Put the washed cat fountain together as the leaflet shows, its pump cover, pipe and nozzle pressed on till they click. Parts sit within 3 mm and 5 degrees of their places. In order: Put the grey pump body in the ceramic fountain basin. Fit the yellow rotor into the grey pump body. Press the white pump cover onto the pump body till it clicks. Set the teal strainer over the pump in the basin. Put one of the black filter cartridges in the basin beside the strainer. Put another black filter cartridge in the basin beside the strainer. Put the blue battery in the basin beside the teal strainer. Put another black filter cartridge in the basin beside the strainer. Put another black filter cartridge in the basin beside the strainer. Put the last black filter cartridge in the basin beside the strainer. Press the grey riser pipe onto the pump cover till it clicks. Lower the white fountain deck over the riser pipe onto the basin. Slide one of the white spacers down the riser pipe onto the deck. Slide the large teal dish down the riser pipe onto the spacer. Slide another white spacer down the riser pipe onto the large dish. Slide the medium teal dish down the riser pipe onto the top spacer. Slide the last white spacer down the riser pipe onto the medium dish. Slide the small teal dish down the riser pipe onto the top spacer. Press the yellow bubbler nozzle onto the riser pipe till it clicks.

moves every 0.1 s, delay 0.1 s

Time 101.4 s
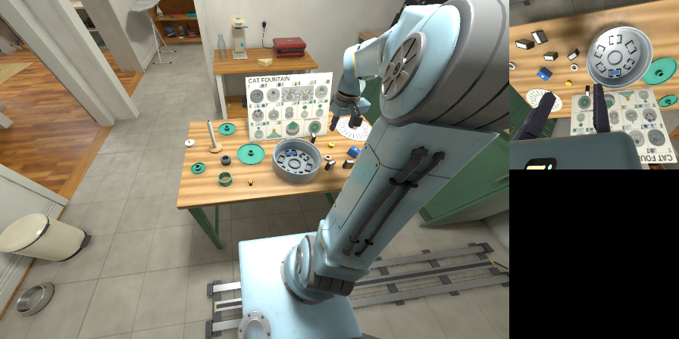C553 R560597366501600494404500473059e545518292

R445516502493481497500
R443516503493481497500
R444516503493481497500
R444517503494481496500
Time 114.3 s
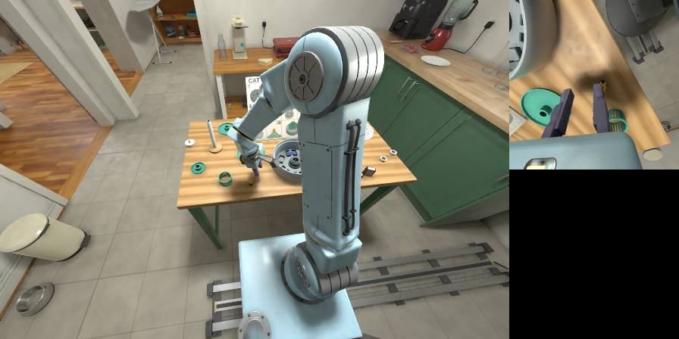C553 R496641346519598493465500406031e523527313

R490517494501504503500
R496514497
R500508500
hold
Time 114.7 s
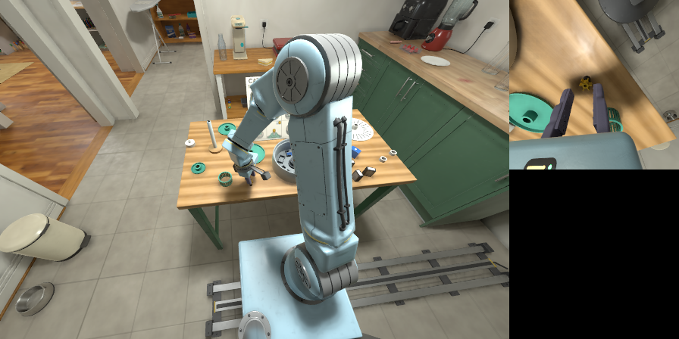C553 R494647345516598493462500408031e520529316

hold
hold
hold
R500501500500496500500
R501502501500491500500
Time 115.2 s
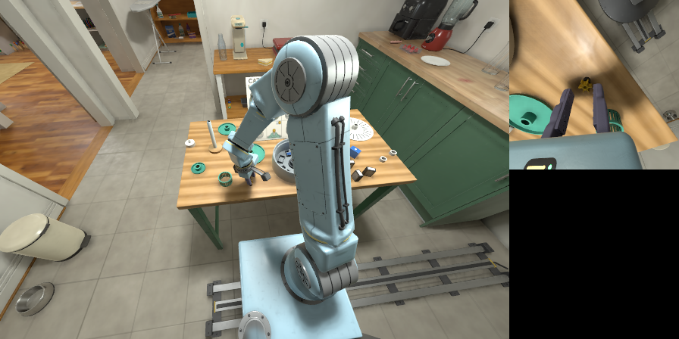C553 R494648345516598494466500406031e520530316

R501502501500488500500
R501502501499486500500
R501502500499485500500
R502502501500485500500
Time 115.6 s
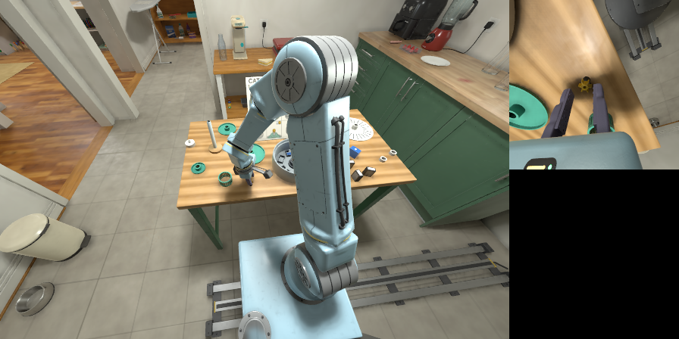C553 R494649345517598496484499401031e520530317

R501503501500486500500
R501505501500488500500
R500508502500493500500
R500510502
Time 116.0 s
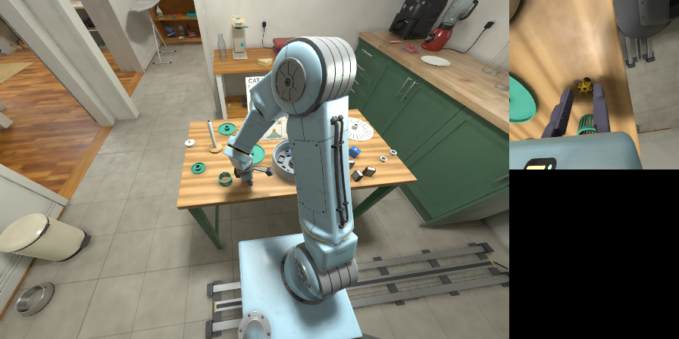C553 R495651346517598499501499400031e520531318

R500508502
hold
R500500499500500500500
hold
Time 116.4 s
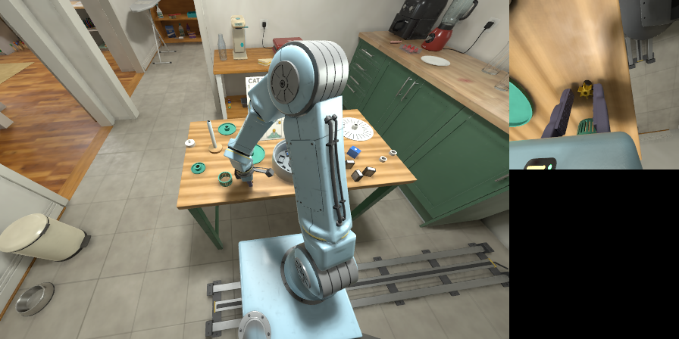C553 R495653346517598499501499400031e519532320

R500500500500500500469
hold
hold
hold
hold
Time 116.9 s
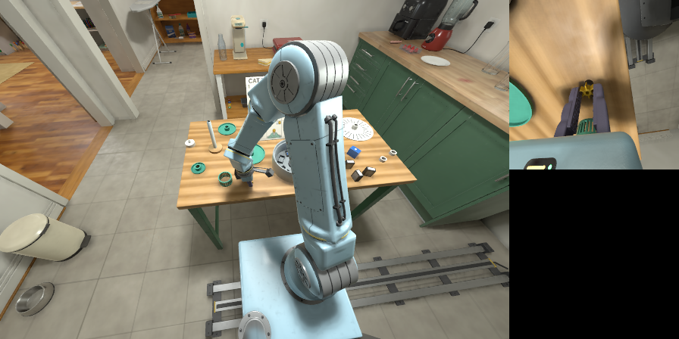C553 R495653346517598499501499400018e519532320

hold
hold
hold
R500491500
R502481501
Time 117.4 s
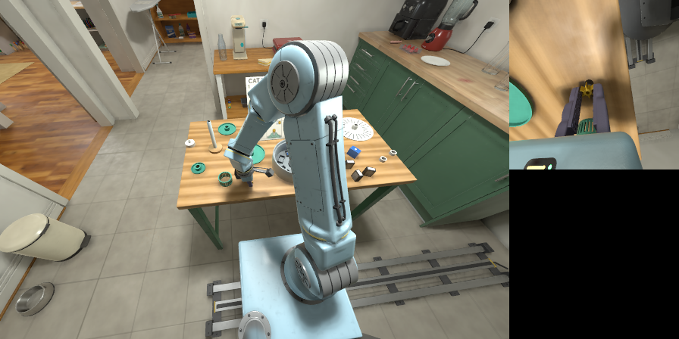C553 R495651346517598499501499400018e520531319

R509469505500502500500
R518461511500504500500
R531463517500507500500
R542470523500510500500
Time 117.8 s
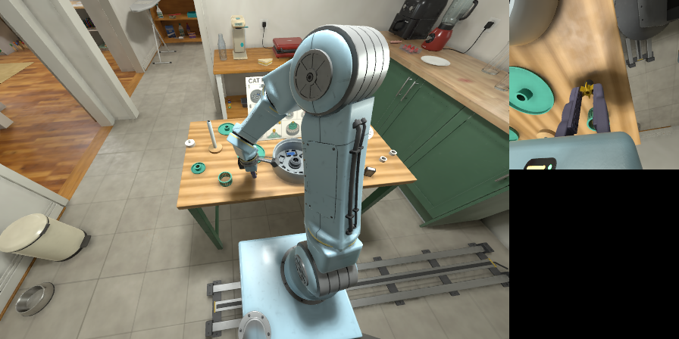C553 R503636351517599499495500400018e529524309

R548480527499511500500
R550487528499512500500
R552492529500512500500
R552496530501512499500
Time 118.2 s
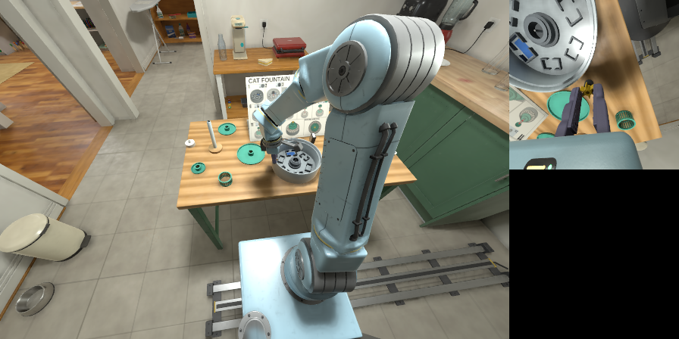C553 R527629364516599495475499403018e539523309

R548503527500511499500
R544510525500510500500
R531518517500507500500
R518523510501504500500
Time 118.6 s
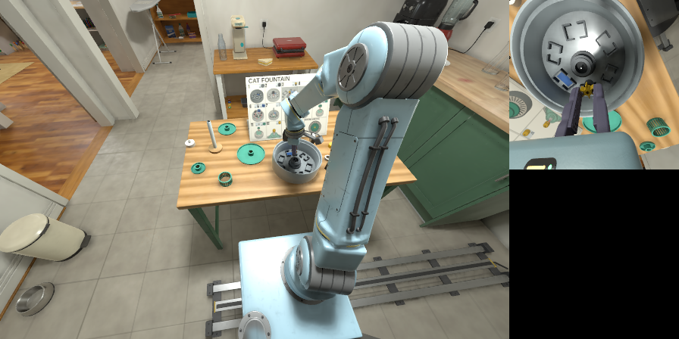C553 R543634373515599492463498407018e545528317

R507521505501502499500
R502515501
R499507499500500500500
R499502500
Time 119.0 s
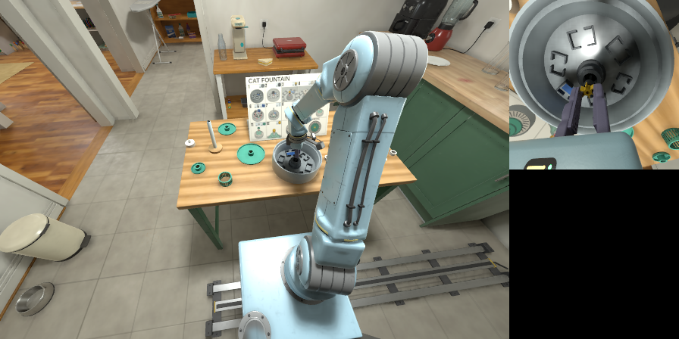C553 R545640374516598492461499408018e546530321

hold
R500500500
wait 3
R500501500
R500503500
R500503500
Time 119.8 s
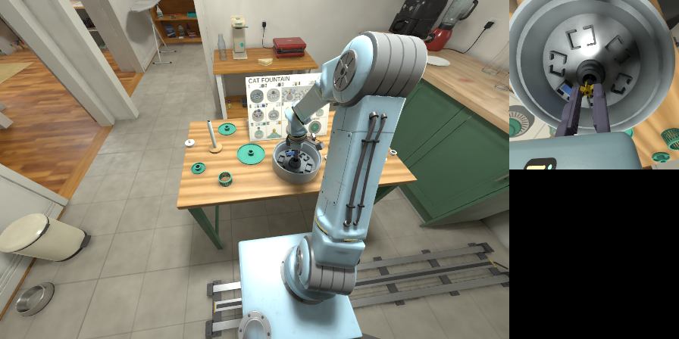C553 R545641374515599493461499408018e546531322

R500503500
R500505500
R500506500
R500508500
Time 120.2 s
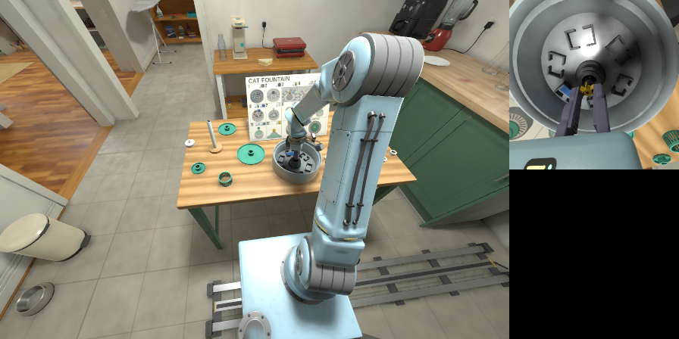C553 R545643374515599492461499408018e546531323

R500509500
R500510500
R500509500
R500506500
